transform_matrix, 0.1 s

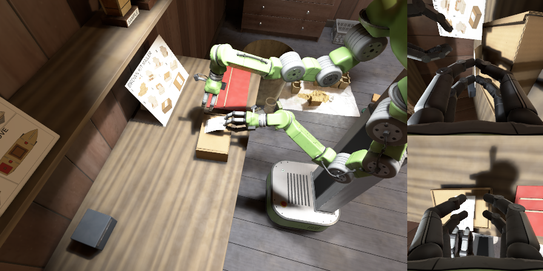R 676 -15 189, 21 16 -96, 0 -99 -16, 30, tips 18 -23 147, 18 23 147, -18 23 147, -18 -23 147. L 579 37 134, 97 0 -26, -26 0 -97, 0, tips 19 5 147, 18 -6 146, -18 -4 146, -18 7 146. Base. Camera 548 703 996, 12 -55 -83, -99 -17 -3
right matrix: 0.978 -0.002 0.208 0.676 -0.036 -0.986 0.160 -0.015 0.205 -0.164 -0.965 0.189; gripper: 0.030; thumb: 0.018 -0.023 0.147; index: 0.018 0.023 0.147; middle: -0.018 0.023 0.147; ring: -0.018 -0.023 0.147
left matrix: 0.002 -0.261 0.965 0.579 -1.000 -0.001 0.001 0.037 0.000 -0.965 -0.261 0.134; gripper: 0.000; thumb: 0.019 0.005 0.147; index: 0.018 -0.006 0.146; middle: -0.018 -0.004 0.146; ring: -0.018 0.007 0.146
base: 0.000 0.000 0.000

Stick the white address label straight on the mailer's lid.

right matrix: 0.978 -0.002 0.209 0.677 -0.026 -0.993 0.113 0.012 0.207 -0.116 -0.971 0.172
left matrix: 0.002 -0.290 0.957 0.577 -1.000 -0.003 0.001 0.038 0.003 -0.957 -0.290 0.125; thumb: 0.019 -0.009 0.140; index: 0.018 0.014 0.136; middle: -0.018 0.015 0.136; ring: -0.018 -0.012 0.136
